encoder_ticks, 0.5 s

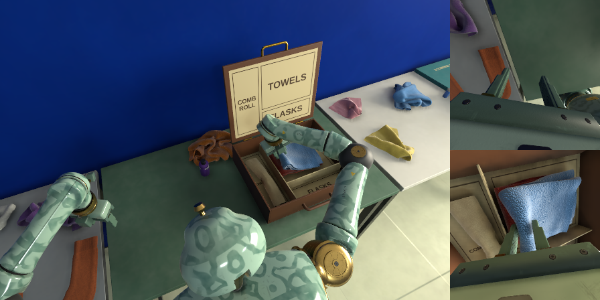R joints 133 52 -114 94 -133 117 -1, 585 -392 97, 6 -36 -93, -2 -93 36, 28. L joints 126 60 -80 110 155 -136 74, 503 297 193, 9 0 -100, -49 -87 -5, 59. Torso joints 156. Base. Camera 17 48 924, 62 -22 -75, -38 -93 -5
3561,2643,748,3118,531,3382,2040,28,3482,2727,1134,3295,3806,499,2893,59,156,0,0,2048

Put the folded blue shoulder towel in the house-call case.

3619,2673,770,3066,593,3413,1937,32,3482,2727,1134,3295,3806,499,2892,59,156,0,0,2048
